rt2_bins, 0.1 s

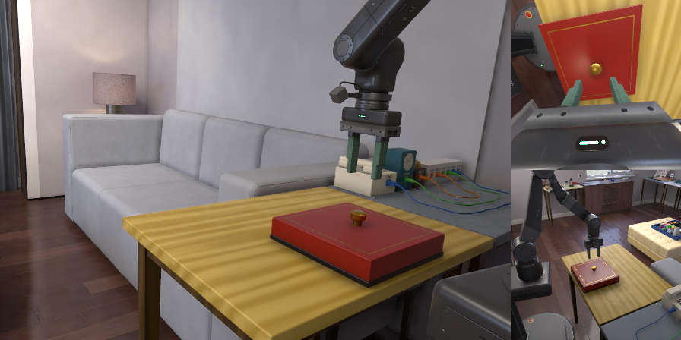R 453 -3 967, 0 0 -100, 99 14 0, 52. Base. Camera -138 549 1114, 87 -45 -20, -45 -89 6

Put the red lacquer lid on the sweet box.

1 128 128 128 128 128 128 134 128 128 128
